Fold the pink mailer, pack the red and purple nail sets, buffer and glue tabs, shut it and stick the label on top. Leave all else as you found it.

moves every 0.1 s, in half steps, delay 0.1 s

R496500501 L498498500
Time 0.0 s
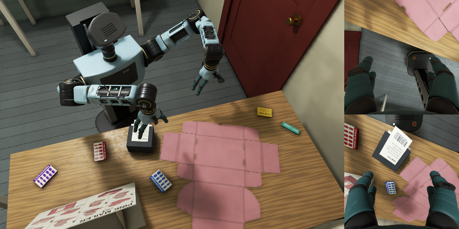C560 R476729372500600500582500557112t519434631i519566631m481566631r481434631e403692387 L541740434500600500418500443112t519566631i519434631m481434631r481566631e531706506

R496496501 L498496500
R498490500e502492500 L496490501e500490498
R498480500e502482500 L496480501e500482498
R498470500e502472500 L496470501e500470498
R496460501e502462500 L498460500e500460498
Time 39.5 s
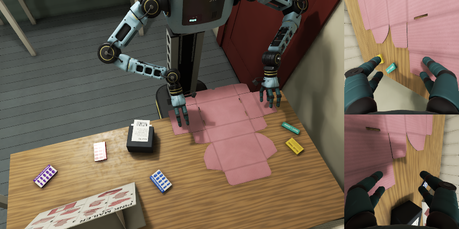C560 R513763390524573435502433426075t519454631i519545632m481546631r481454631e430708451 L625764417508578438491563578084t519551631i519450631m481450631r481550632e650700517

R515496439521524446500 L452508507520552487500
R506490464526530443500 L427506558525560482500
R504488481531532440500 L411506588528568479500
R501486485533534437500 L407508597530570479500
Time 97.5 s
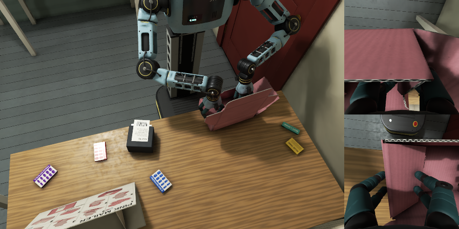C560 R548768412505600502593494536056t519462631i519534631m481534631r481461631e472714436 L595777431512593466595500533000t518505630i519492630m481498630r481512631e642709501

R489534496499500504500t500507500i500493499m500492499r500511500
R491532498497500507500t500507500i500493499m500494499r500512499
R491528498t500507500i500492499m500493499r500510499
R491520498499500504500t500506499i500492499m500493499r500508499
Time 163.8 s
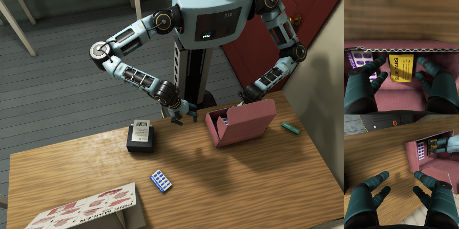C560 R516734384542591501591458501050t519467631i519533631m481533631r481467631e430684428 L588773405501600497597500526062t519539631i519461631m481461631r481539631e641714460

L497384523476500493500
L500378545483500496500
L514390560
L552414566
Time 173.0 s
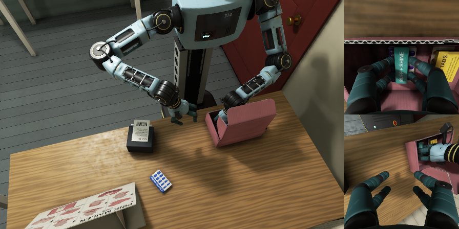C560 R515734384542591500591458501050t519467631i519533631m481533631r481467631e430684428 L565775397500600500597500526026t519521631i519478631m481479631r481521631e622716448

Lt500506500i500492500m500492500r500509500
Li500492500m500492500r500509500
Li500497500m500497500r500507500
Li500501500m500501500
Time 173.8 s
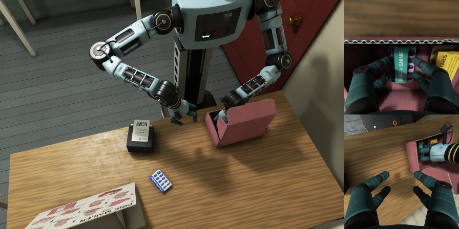C560 R515734384542591501591458501050t519467631i519533631m481533631r481467631e430684428 L565775397500600499597500526041t519528631i519471631m481472631r481531631e623716448

L496390519476500493500
L494378538480500494500e526470490
L502384553
L540414561
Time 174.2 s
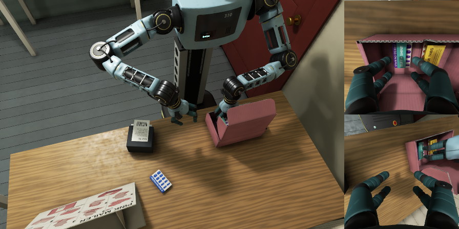C560 R515734384543591501590457501050t519467631i519533631m481533631r481467631e430684428 L565758399504599485597500526041t519529631i519472631m481472631r481529631e627712448

L585444557
L617464554
L631470552504500501500t500506499i500494500m500494500r500505500
L633472554t500507499i500493500m500493500r500507500
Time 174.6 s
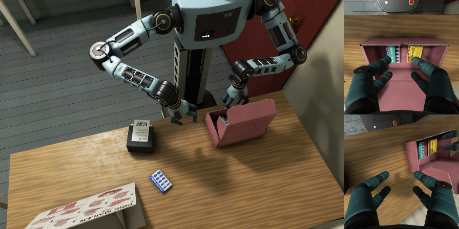C560 R515734384543590501590457501050t519467631i519533631m481533631r481467631e430684428 L575746409504598483597501526041t519528631i519472631m481472631r481529631e639709453

L631474552506500499500m500493500
L631474552t500503500
L624474550506500499500
L588482537
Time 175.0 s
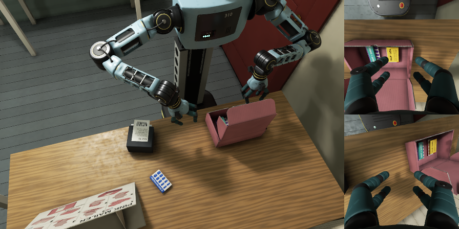C560 R516734384543590501590457501050t519467631i519533631m481533631r481467631e430684428 L598742417503599485597501526053t519535631i519465631m481465631r481535631e656702470

L548490520
hold
hold
hold
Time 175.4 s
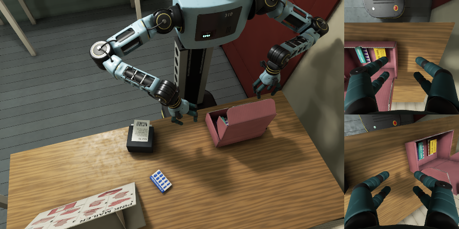C560 R516734384542591500591458501050t519467631i519533631m481533631r481467631e430684428 L609739422503599486597500525054t519536631i519465631m481465631r481535631e663696480

hold
L501500504
hold
L503500503
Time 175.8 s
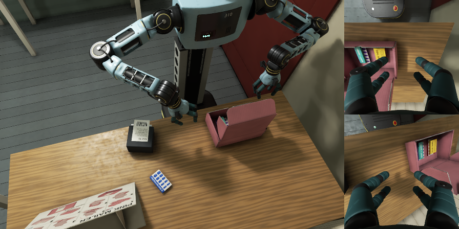C560 R516734384542591500591458501050t519467631i519533631m481533631r481467631e430684428 L609739422504599487597500526054t519536631i519465631m481465631r481535631e663696480

L503500503
hold
L501500504
hold
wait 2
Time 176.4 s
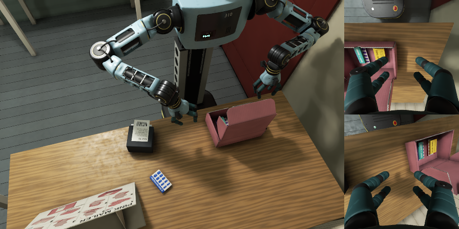C560 R516734384542591500591458501050t519467631i519533631m481533631r481467631e430684428 L609739422504599487597500526054t519536631i519465631m481465631r481535631e663696481

R518522461500500484500 L497460495501474506500
R538544422501502467500 L493420489505450511500
R551562390500502455500 L490390482505434515500e496464448
R555568381499502451500 L489382480507430515500e502438444
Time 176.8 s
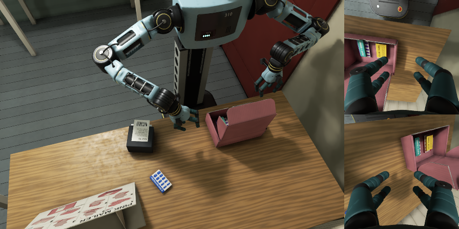C560 R520739376552585501585448501050t519467631i519533631m481533631r481467631e432688426 L609731421502599488591503542054t519536631i519465631m481465631r481535631e663696478

R561570390498500455500 L490380482508428517500e503420450
R569574406497498462500 L485382481508426517500e500412453
R587582441498492474500 L469404464507424513500e486414438
R603588473497484486500 L452430441508424506500e467414417
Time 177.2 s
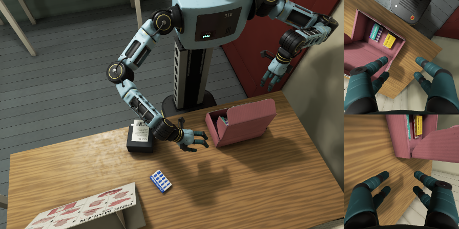C560 R531750357572569503569428501050t519467631i519533631m481533631r481467631e445702419 L606712417497600492565508576054t519536631i519465631m481465631r481535631e663684470

R614592495497480497500 L434456418509426502500e443420400
R616588507498476500500 L426468408508426498500e430432399
R612570524498474500500 L421474403508426498500e417434404
R601550539498474500500 L421478403505426497500e406444411
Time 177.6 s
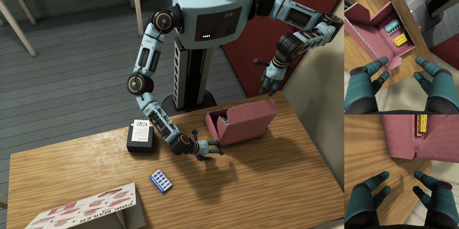C560 R550766356574566513565425510050t519467631i519533631m481533631r481467631e465712412 L595704403499600497525503597055t519536631i519465631m481465631r481535631e655670454

R568528546497480503500 L424494398504434499500
R536510541497488503500 L429514393502444500500
R511502528 L436536387500454500500
R504500516500498500500 L443550394498464498500
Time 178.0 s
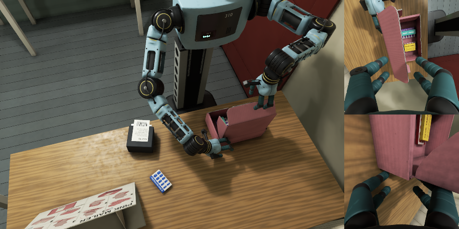C560 R561771363571567520565426518050t519467631i519533631m481533631r481467631e476714410 L583703385500600502487498599055t519536631i519465631m481465631r481535631e638663439

R499500506 L456556442494476499500
L469552501
L480544550490496500500
L483536571489500498500
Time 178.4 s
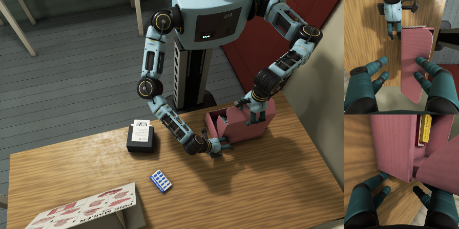C560 R561771363571567521564426518050t519467631i519533631m481533631r481467631e475715411 L575712376501600500474500596055t519536631i519465631m481465631r481535631e626666432

L482536576489500498500e541514519
L482540574489502498500
L481546570489502498500
L482550566489500496500
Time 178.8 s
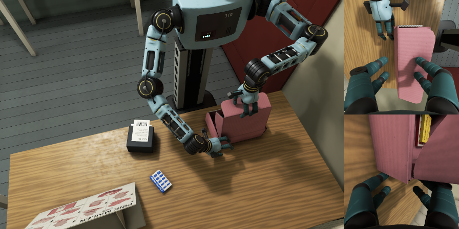C560 R561771364571567521564426518050t519467631i519533631m481533631r481467631e475715411 L572720390502600492474508596054t519535631i519465631m481465631r481535631e635670436

L485556561487500495500
L486562556483500496500e517534511
L489568550481500496500
L489572543478500495500
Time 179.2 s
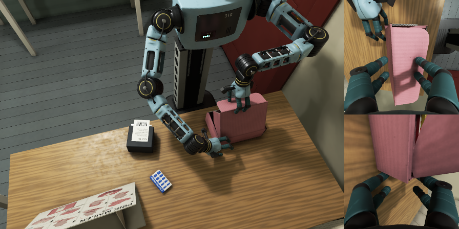C560 R561771364571567521564426518050t519467631i519533631m481533631r481467631e475715411 L570729398505599484474517595054t519535631i519465631m481465631r481535631e637673438

L493576532478500493500t499501501
L495578524476500493500
L497570513476502493500
L499558506476502495500
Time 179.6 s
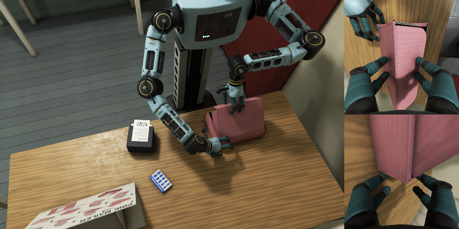C560 R561771364571567521564426518050t519467631i519533631m481533631r481467631e475715411 L568742403508595471475530592055t518536631i519465631m481465631r481536631e637679438

L498538502r500499501
L500518502491500498500t501499500
hold
hold
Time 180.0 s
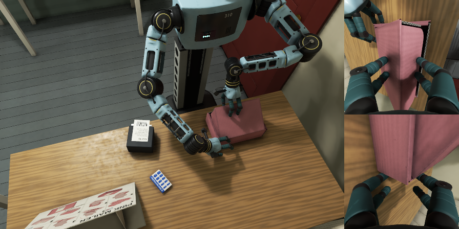C560 R561771364571567521564426518050t519467631i519533631m481533631r481467631e475715411 L568748403510592463476538589056t518537632i519465631m481465631r481537631e636683438

Rt500499500 Lr500498500
hold
Ri500501500 L502506500t500498499
L502518502496500499500r500498500
L503528503494500499500
L502534508493500497500t500498500r500498500
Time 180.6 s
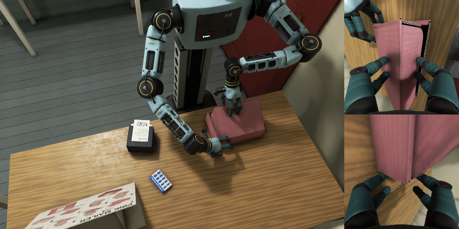C560 R561771364571567521564426518050t519467631i519533631m481533631r481467631e475715411 L568749404510592462476539589055t519536631i519465631m481465631r481536631e636684438

L498528511504500501500
L497520515522500505500e500504502
L498518517540500512500r500497499e505502505
L498522517546500512500i500502500m500502500
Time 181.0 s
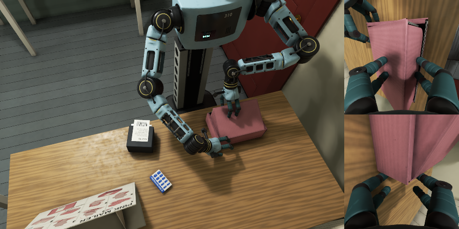C560 R561771364571567521564426518050t519467631i519533631m481533631r481467631e475715411 L568753405510593464476538590057t519536631i519463631m481463631r481537631e636686439

L497530515544500513500t500496500i500508500m500508500r500494499
L497538513533500509500t500501500i500502500m500502500r500501500
L498534511520500506500
L499522506
